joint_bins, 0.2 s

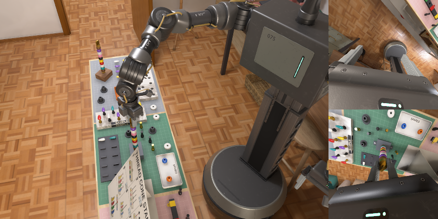R joints 100 19 -119 59 -73 21 129, 654 -279 236, 0 0 -100, -2 100 0, 21. L joints -39 135 41 107 -72 29 142, 484 402 403, 0 0 -100, 0 -100 0, 110. Torso joints 837. Camera 1032 405 1160, -42 -52 -74, -78 63 0

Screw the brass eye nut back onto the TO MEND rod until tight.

123 129 142 123 117 119 203 0 128 128 128 128 128 128 128 255 128
